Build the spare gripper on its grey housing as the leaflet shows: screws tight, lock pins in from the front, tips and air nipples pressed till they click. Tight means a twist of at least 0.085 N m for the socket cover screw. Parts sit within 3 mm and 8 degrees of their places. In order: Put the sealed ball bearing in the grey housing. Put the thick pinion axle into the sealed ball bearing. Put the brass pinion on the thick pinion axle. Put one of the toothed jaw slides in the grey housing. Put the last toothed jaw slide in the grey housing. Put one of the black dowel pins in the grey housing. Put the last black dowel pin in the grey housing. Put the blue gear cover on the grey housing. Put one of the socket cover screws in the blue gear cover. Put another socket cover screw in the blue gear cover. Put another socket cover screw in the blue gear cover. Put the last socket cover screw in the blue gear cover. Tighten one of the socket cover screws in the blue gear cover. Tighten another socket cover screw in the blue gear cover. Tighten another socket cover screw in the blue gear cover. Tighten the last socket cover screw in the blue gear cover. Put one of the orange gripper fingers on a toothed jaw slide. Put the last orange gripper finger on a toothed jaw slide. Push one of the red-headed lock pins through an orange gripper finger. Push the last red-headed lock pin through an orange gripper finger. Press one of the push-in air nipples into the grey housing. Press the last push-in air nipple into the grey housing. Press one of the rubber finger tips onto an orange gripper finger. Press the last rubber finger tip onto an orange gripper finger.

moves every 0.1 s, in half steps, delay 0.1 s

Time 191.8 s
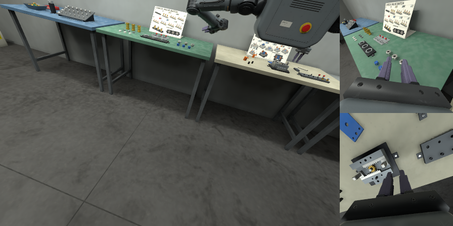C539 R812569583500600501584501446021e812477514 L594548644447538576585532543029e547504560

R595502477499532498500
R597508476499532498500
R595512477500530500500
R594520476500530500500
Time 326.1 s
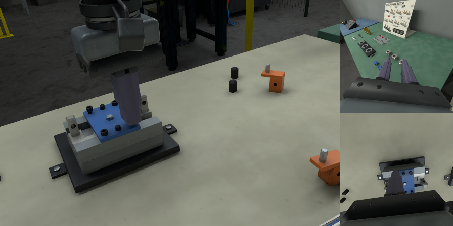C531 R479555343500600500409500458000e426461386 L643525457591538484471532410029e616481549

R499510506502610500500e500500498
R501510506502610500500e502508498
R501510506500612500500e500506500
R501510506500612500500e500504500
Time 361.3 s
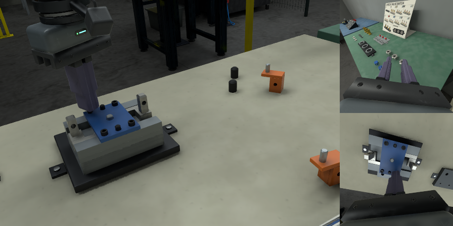C531 R462555354500600500431500427000e405456390 L643525457591538484471532410029e616481549

R500510500500612500500
R498510500500612500500
R498510500500612500500e502506500
R498510500500612502500e504498499
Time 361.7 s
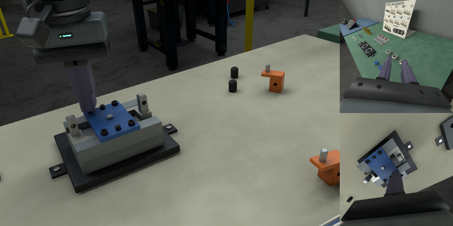C531 R462555354500600500400500502000e404460390 L643525457591538484471532410029e616481549

R498510500500612502500e498508498
R498510500500612500500e500502500
R498510500500612500500e500502500
R498510500500612502500e496512497
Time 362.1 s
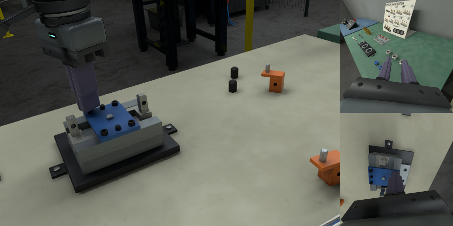C531 R462555354500600500434500575000e404460390 L643525457591538484471532410029e616480549

R498510502500612502500e498504500
R498510502500610500500
R498510502500612500500e500506500
R498510502500612500500e500496500
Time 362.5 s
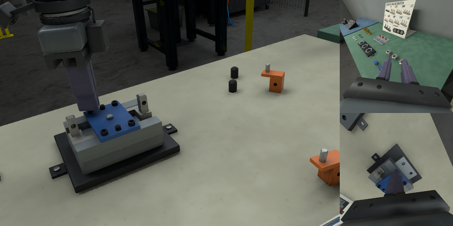C531 R462555353500600500510500600000e404461390 L643525457591538484471532410029e616482549

R498510502500612500500e502502500 Le500498500
R498510502502612500500e502502498
R498510502502612500500e500500498
R497510504500612500500e498508502
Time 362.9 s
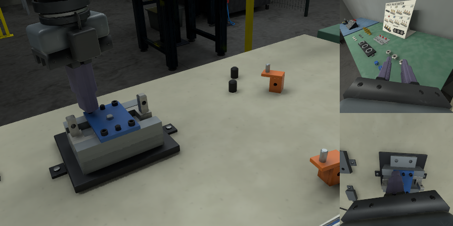C531 R462555353500600500580500560000e404460390 L643525457591538484471532410029e616480549

R499510504500610500500
R500510502500604500500
R500510502500566500500
R500510502500526500500
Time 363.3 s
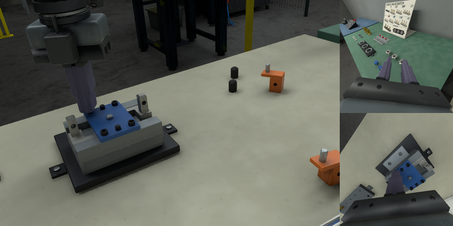C531 R462555353500600500599500488000e403462390 L643525457591538484471532410029e616481549

hold
hold
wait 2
R500502502
R500498500500494500500
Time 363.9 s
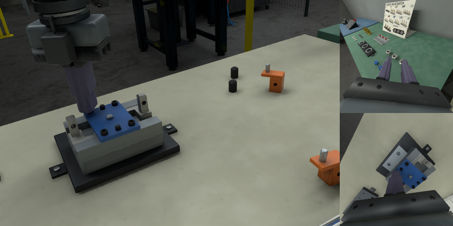C531 R462555353500600500599500483000e403463390 L643525457591538484471532410029e616481549

R500496500500454500500
R500496498500414500500e506480499
R500498500500396500500
R500500500500392500500
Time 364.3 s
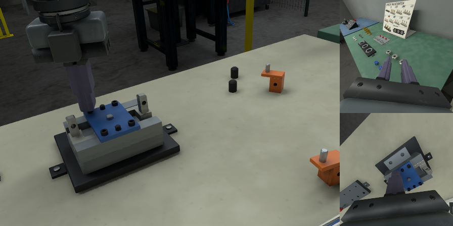C531 R462554353500600500599500517000e404461390 L643525457591538484471532410029e616480549

R498502502500392500500
R500500500500390500500e504480501
R500498498500390500500
R500498500500390500500
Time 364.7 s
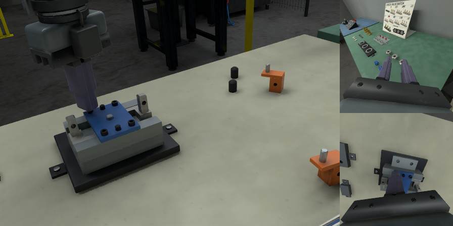C531 R462554353500600500554500584000e404457390 L643525457591538484471532410029e616480549

R500500500500392500500
R500502500500392502500e510478500
R500500500500392500500
R500500500500390500500
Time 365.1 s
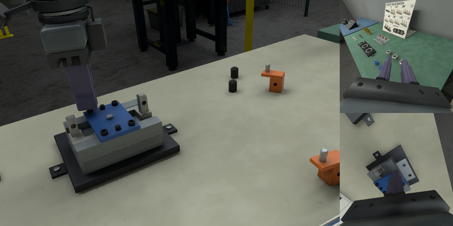C531 R462554353500600500475500597000e406454390 L643525457591538484471532410029e616481549

R500500500500390500500e500498500
R502500500500392500500
R500502500500392500500e500500500
R500500500500390500500
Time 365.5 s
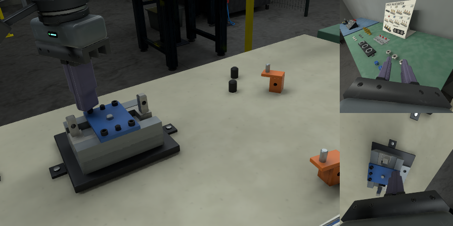C531 R462554353500600500412500547000e407452390 L643525457591538484471532410029e616481549

R498500500500392500500e500500500
R500498500500392500500e498504500
R500500500500392500500
R500502500500392500500e500500500
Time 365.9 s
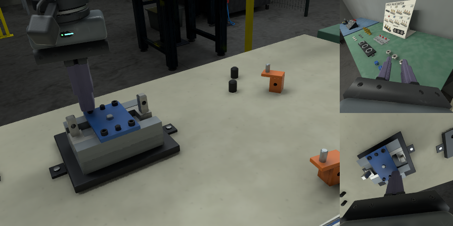C531 R462554353500600500406500467000e407452390 L643525457591538484471532410029e616481549

R500500500500390500500
R500500500500390500500e494504501
R500500500500390500500
R498500500500392500500e498506500
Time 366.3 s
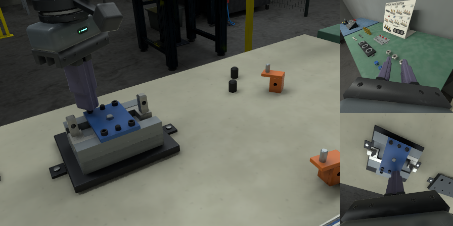C531 R462554353500600500461500408000e407452390 L643525457591538484471532410029e616481549

R502498500500392500500
R500502500500392500500
R500500500500390500500
R500500500502398500500
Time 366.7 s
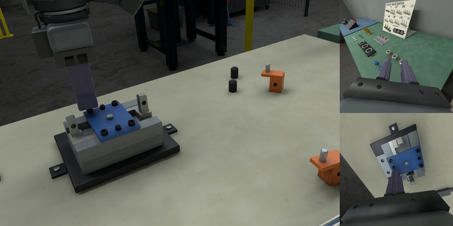C531 R462554353500600500541500409000e407451390 L643525457591538484471532410029e616481549

R500508500502436500500
R500514502500486500500
R500512502500544500500
R499512504500588500500
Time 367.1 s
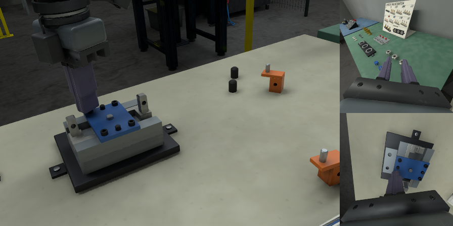C531 R462555353500600500578500438000e408449390 L643525457591538484471532410029e616481549

R500512502500606500500
R500512502500612500500
R502512502500612500500e494520499
R502512502500612500500e496516499
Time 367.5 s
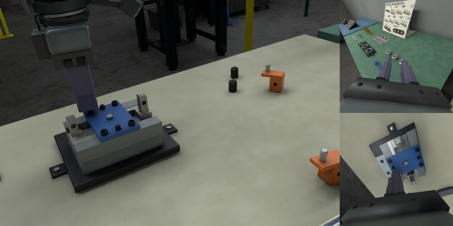C531 R462555353500600500517500401000e406454390 L643525457591538484471532410029e616481549

R502512502500612500500
R502512500500612500500e496514499
R500512500498612500500
R500510500498610500500
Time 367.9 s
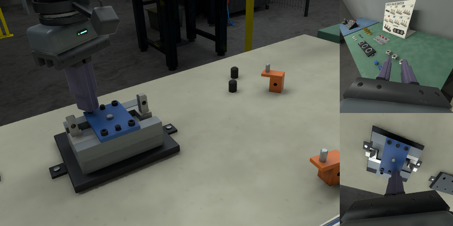C531 R462555354500600501439500421000e405456390 L643525457591538484471532410029e616481549

R500510500500610500500
R500510500500612500500
R500510498500612500500e498516500
R500510498500612500500e498504500
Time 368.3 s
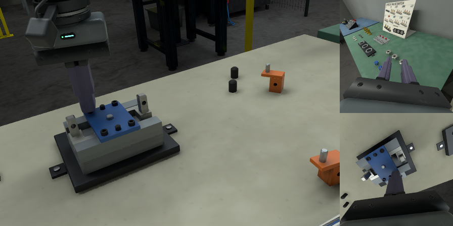C531 R462555354500600500400500491000e404460390 L643525457591538484471532410029e616481549

R498510498500612500500e502502500 Le500498498
R498510500500612502500e498508498
R498510500498612502500e502502500
R498510500500612500500e500500500
